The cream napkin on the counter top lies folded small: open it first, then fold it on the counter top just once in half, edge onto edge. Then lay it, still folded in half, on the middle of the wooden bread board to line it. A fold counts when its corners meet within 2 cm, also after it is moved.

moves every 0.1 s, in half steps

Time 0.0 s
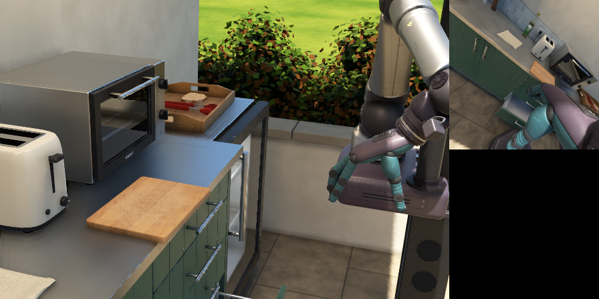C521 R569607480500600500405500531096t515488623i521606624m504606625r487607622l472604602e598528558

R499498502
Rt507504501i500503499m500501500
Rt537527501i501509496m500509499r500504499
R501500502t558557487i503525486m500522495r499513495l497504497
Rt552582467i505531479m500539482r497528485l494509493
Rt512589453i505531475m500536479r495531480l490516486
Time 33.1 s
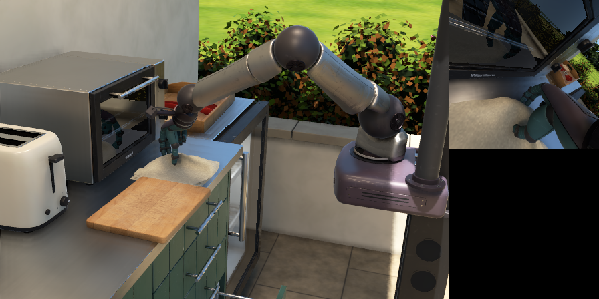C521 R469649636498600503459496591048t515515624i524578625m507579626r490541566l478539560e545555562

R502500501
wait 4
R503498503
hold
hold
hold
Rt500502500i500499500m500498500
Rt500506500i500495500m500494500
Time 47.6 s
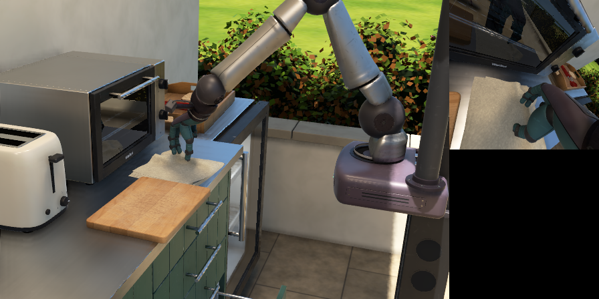C521 R477641625499600500447500584044t515517624i524576626m506576625r490540566l479539559e561530607

R495474530500544500500
R498482520500532500500
R500490513
hold
hold
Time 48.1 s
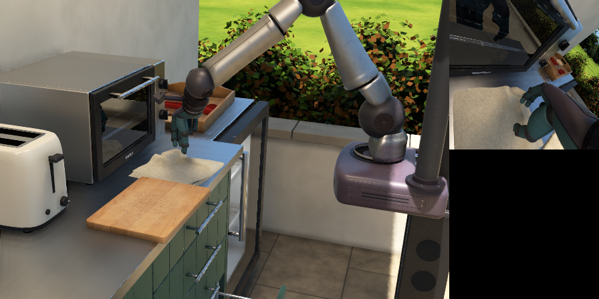C521 R477638628500600500465500594043t515517624i524576626m506576625r490540566l479539559e559531607

hold
R508500486501514498500
R515504469499530498500
R520506454499542496500e474516482
R521508450499546496500
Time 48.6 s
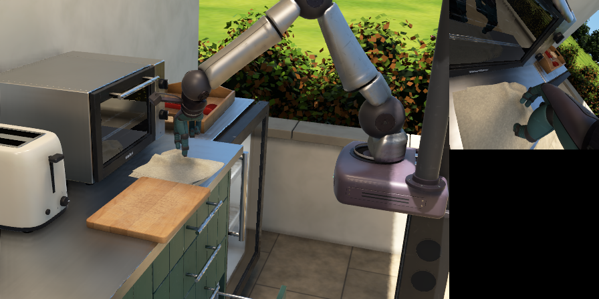C521 R479639624501600500480500598043t515517624i524576626m506576625r490540566l479539559e557532605

R521508450499548496500
R521508450499548498500
R522508448499548498500
R521508450499546498500
R521508450499546496500
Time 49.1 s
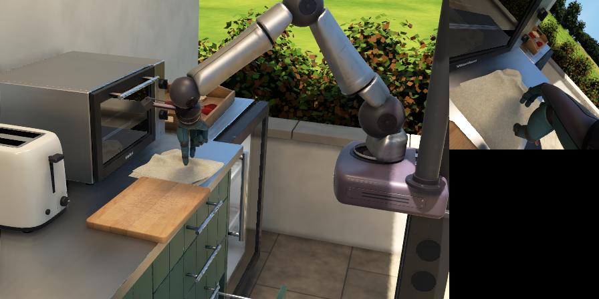C521 R482641614503600499510501599043t515517624i524576626m506576625r490540566l479539559e551536600

R520510452499544496500
R518520461499536496500
R512528474499524498500
R507526490
R505514497500506500500
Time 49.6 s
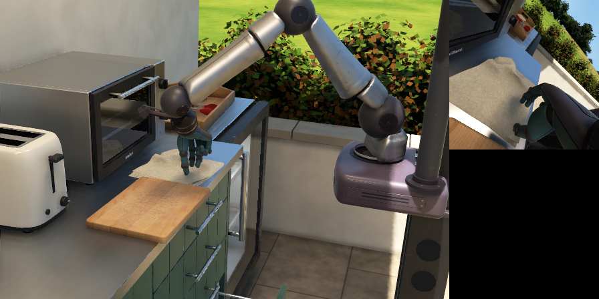C521 R485645607504600497533501594043t515517624i524576626m506576625r490540566l479539559e546541597

hold
hold
hold
R501506496500502500500
R502514492500504500500
R503520488498506499500
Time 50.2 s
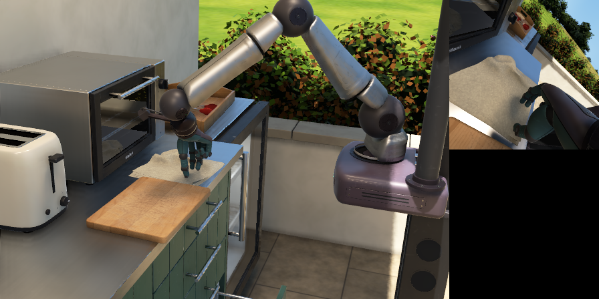C521 R485646606504600498534501594043t515517624i524576626m506576625r490540566l479539559e545542596

R505522489
R504518493498504501500
R503516497499502502500
R502512499
R504510501
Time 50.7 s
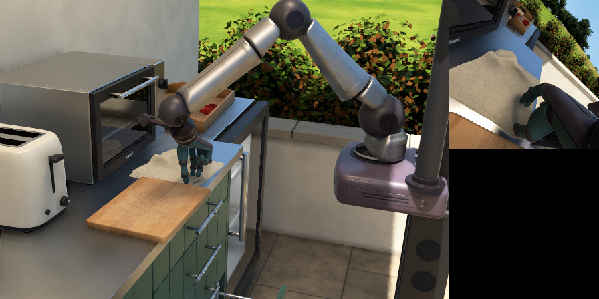C521 R485651604504600497537502593043t515517624i524576626m506576625r490540566l479539559e543544595

hold
hold
hold
R503500503t500506500i500493500m500494500
R503500505t500512500i500488500m500488500
R504500507i500494500
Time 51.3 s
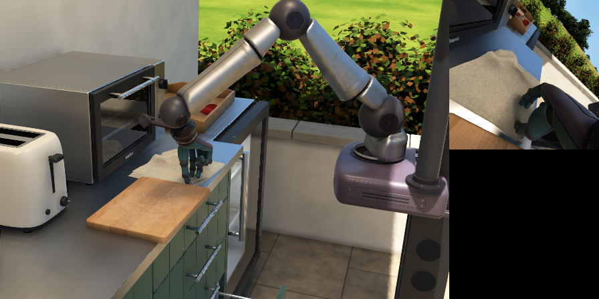C521 R485651605504600497537501593033t515522624i524570626m506571625r490540566l479539559e543544595

R504500507t500504500i500493500m500495500
R506500508t500503500m500498500
R506500508t500504499i500495499m500497499
R506500508t501516495i499491497m499491497r500500498l500501498
R506500508t502523492i498488496m499488495r500500497l501500497
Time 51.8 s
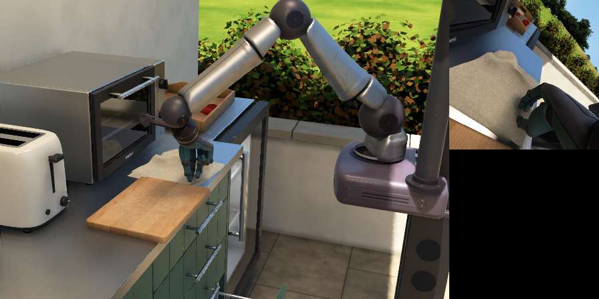C521 R486651606504600497537502593007t515537622i523559624m506559624r490540565l478539558e544544596

R506500508t502515495i499492498m500492497l501501497e499502510
R506498508t499489504i501507502m501507503r500500502l500500502
Rr500500502l500500502
R503498505
Ri501504501r500500501l500500501
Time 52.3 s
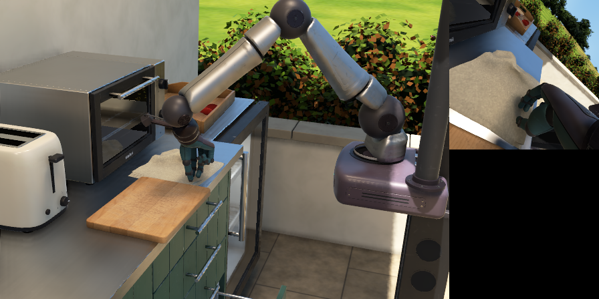C521 R486651607504600497537502593017t515531624i524562625m507563625r490540565l479539559e544544597

hold
Ri500502501
R502498501t500496500i500506501m500504500
R502496499t500487500i500517500m500513500
R501492498t500488500i500519500
R501492496i500517499
R502494494i500505500
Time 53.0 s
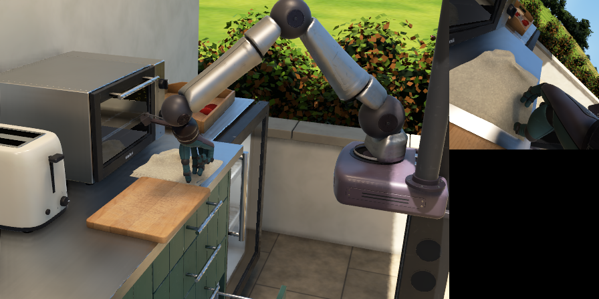C521 R486650607504600497537502593045t515519624i524581625m507576626r490540566l478539559e544543597

R502496492i500496500
R502498492502500501500
R500498492502500499500i500495500
R502500492
R500500492
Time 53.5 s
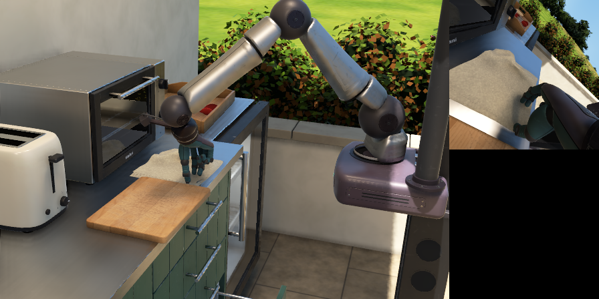C521 R486650605504600498537501593044t515517624i524577625m507577626r490540566l478539559e544544596

R502498492
R502498492502500501500
R502500494
R501504496
R501510498
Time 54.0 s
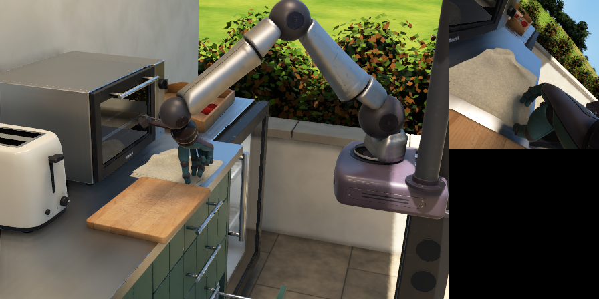C521 R486650603504600499537499593044t515517624i524576625m507577626r490540566l478539559e543544595

R502510501
hold
hold
R503504503t500505500i500495500m500495500
R505504506t500503500i500497500m500497500
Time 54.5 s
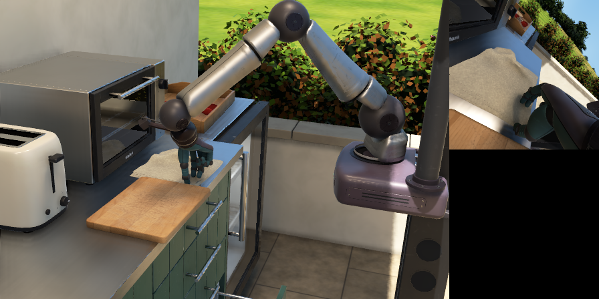C521 R486651603504600499537499593040t515519624i524575625m507574625r490540566l478539559e543545595

R506504508t501513498i500494499m499494498r500501499l500500499
R506504508498500499500t502524494i499488498m499489497r500500497l501500497
R508504509t503531490i499484497m499485495
R508502509i499486497m500487496r500500497
R507502510t501514494i499489497m500490497r500500497l501501498
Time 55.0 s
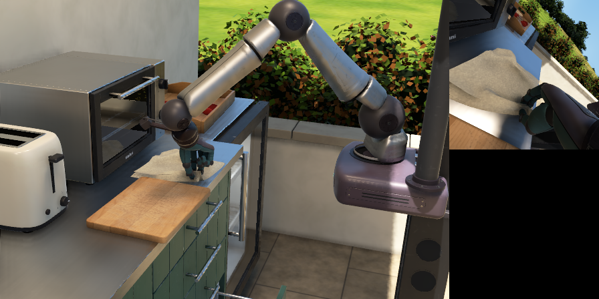C521 R486652605505600499537499593000t517546617i523561623m506560621r490540563l479539556e543545595

R505500510t500508498i499491498m500493499r500500497l501500498
Rt500506498i499492498r500500497l500500498
Rt500504500i499494499m500496500r500500497l500500498
Rt500500501i500496500m500497500l500500498
Rt499497502i500497500m500499500r500501497l500501498
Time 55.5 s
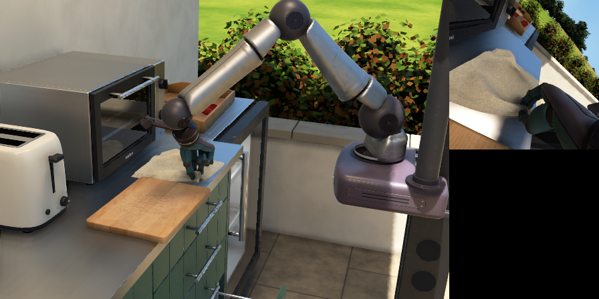C521 R487652606505600499537499593000t516544620i523559624m506558623r491540559l479540553e543544596

Rt499496502i500498500m500499500l500501498
Rt499495502i500500501m500500501
Rm500501501r499502500l500501500
Rt500498501
Rr499501501l500500501
Rt500499501r500500501l500500501
R504498501t500498501m500500501r500499502l500499502
R504492501t500497501i501502501m500501501r500499503l501499503
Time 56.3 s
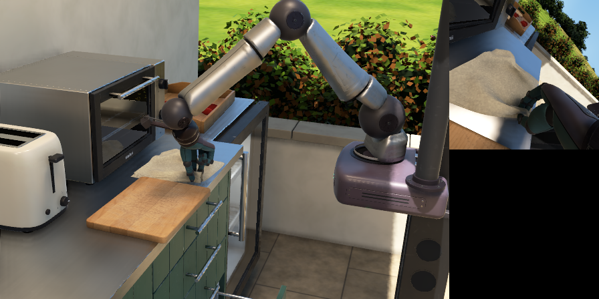C521 R487651606505600499537499593006t515538623i523558624m506559624r490542558l478541553e543544596

R502486501r500499503
R502482501r500500503l501499503
R502482501r500500503
Rt500493501i500505500m500505500l500500502
Rr500500502l500500502
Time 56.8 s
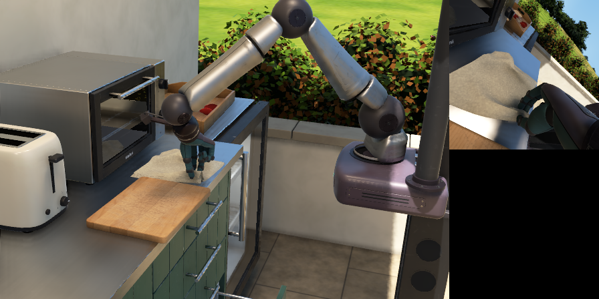C521 R487649606505600499537500593011t515534624i524560625m506560625r490541563l479539557e545543596

Rr500500502
Ri500502500r500500502l500500502
hold
Rt500502500i500498500m500499500r500499501
R504502501t501510498i500496499m500497499r500499500l501500500
R502504501t500504500i500496500m500496500r500499501
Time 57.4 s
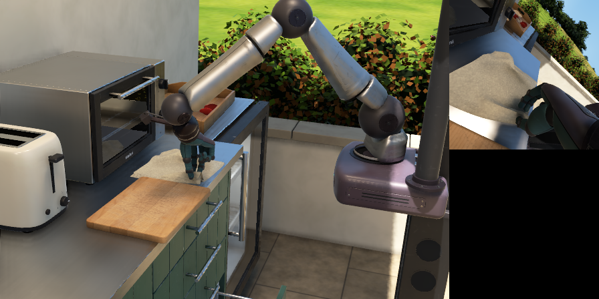C521 R487649606505600499537500593017t515531624i524563625m506563625r490540566l478539559e545543596

R502506501t501511497i499496499m500495499r500500499l500500499
R502506501t499498501i500501501m500501501r500500501l500499500
R502506501t500508498i499497499m500497499r500500499l500500499
Rt499495502i501501501m500501501r500500501l500500501
Rt500496501
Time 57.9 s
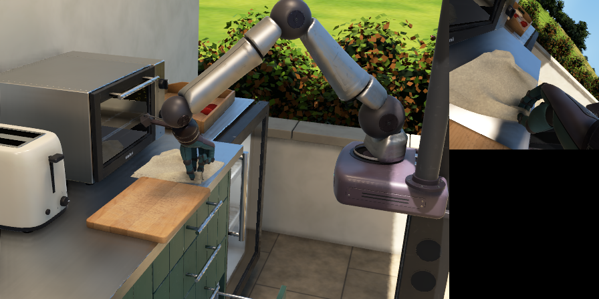C521 R487650606505600499537499593005t515539623i523559625m506559624r490540566l479539559e544544596

R502500501
hold
hold
hold
R504492501
R503484503
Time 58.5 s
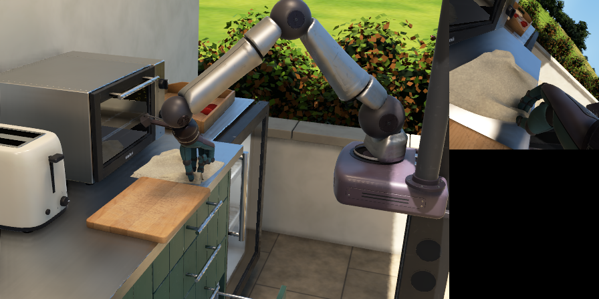C521 R487650606505600499537500593013t515533625i524561626m506561625r490540566l478539560e544544596

R503476503
R503474503
R503474503
R503474503
hold
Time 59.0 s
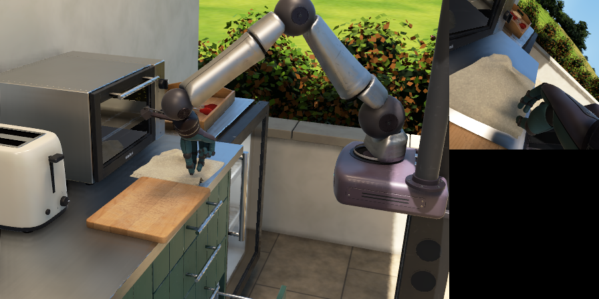C521 R487645606505600499537500593013t515533625i524561626m506561625r490540566l478539560e546541596

hold
hold
hold
R502500499t500489500i500511500m500511500
R503502497500498500500t500479500i499516500m500521500
R504504493499496502500t500481500i499517500m500518500
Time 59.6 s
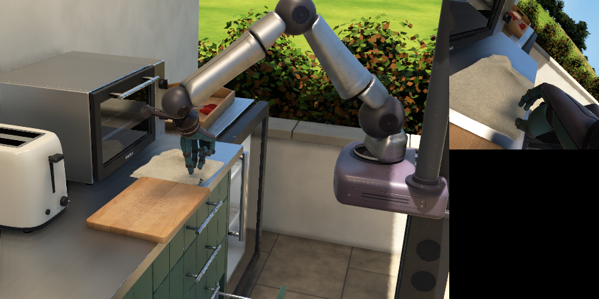C521 R487645606505600499537500593023t515528625i524566626m506566625r490540566l478539560e547541596

R507504492i500512500m500511500
R507504492499496502500
R506504493499496502500
R504504493
R504504493499496502500
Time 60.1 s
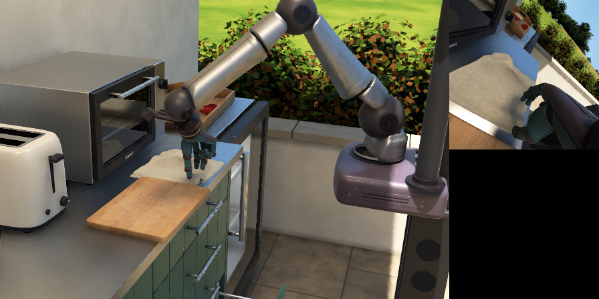C521 R487646604504600499534500594054t515512625i524581626m506581626r490540566l478539560e547541595

R505504491
R505506491499496502500
R505506491
R505506491501496502500
R504504493
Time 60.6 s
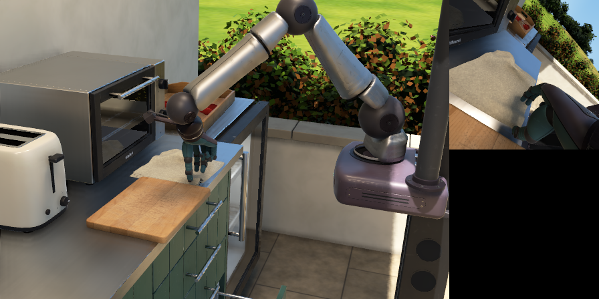C521 R488647602503600498532501595054t515512625i524581626m506581626r490540566l478539560e547541594

R506504493499496502500
R506508495499498502500e496502505
R505512497
R502518499
R502520499
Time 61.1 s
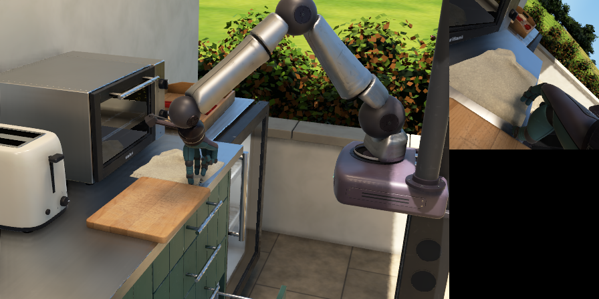C521 R488649601502600499531501595054t515512625i524581626m506581626r490540566l478539560e547541594

R502516501
hold
hold
Rm500501500
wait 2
R503502503498496501500t500505500i500495500m500495500
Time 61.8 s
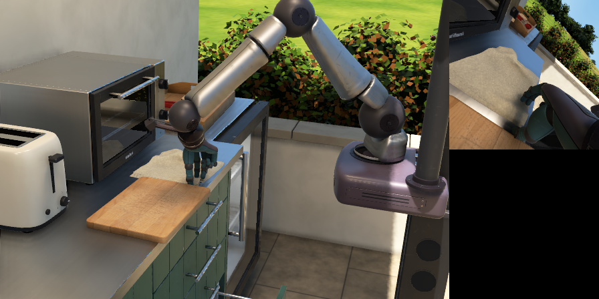C521 R488651601502600499530500595054t515512625i524581626m506581625r490540566l478539560e546542594

R505502504498494501500
R507502506498492501500t500505500m500495500
R507502506498492499500m500499500
R507502506498492499500t500511498i499494499m500495499r500500498l501500498
R507502506498492499500t501519496i499490498m500491498r500500497
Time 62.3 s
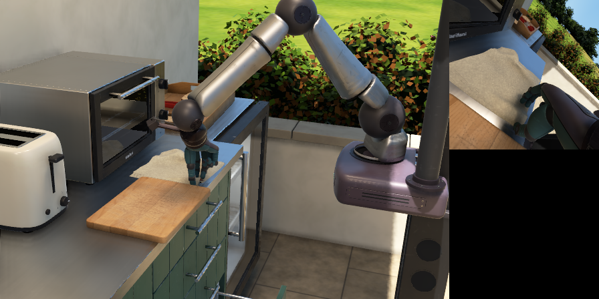C521 R489651602502600499526501597037t515522624i523575625m506574625r490540565l479539559e547541594

R505502504498494501500t501518496i499490498m500491498l501500497
Rt501508498i500494499r500500497l501500497
Rt500499501m500498500r500500497
Rt499495502i501500501m500500501r500500497l500500498
Rt499494502r500500497l500500498
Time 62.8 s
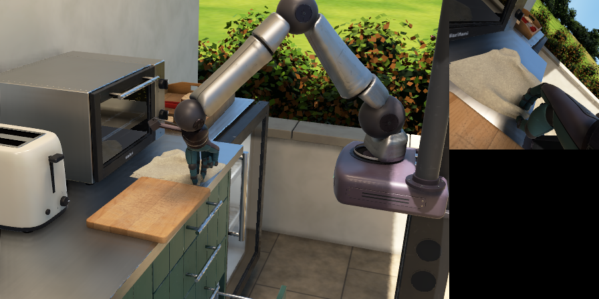C521 R489651602501600498524502597021t516531623i523567624m506567624r490540561l479539555e547540595

Rr500501498l500501498
Ri500500501m500500501l500501499
Rr500501500l500501501
R502500501496500501500r500501501
R500498500491504502500t500497500i500503500m500503500r500500503l500500502
R500496500486506504500t500494501i500505500m500505500r500500504
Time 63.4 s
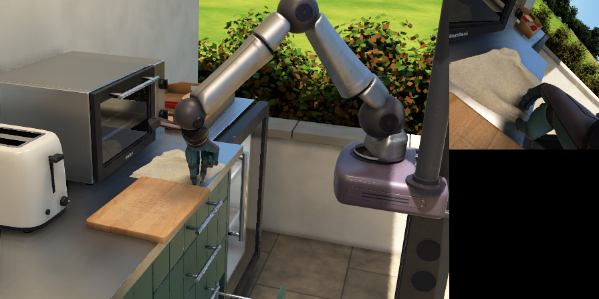C521 R489651602501600496524504597026t515527623i523568625m506568625r490541561l478540555e548540595

R500496500482508503500t500493501i500506500m500506500r500499505l500500502
R499496502482508505500r500499503l500500502
R499496502482508505500i501504501r500500502
R499496502484508506500l501499503
Ri501503501
